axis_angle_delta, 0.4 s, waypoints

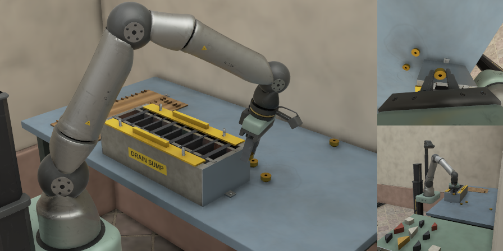R 454 -206 113, -7 25 -97, -96 -28 0, 29. Base. Camera -528 -1011 777, 63 65 -42, 72 -70 -2

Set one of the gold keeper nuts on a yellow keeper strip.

position: -5.3 5.7 4.8; rotation: 0.01 0.00 1.00 13.6; gripper: 1.9
base: 0.0 0.0 0.0
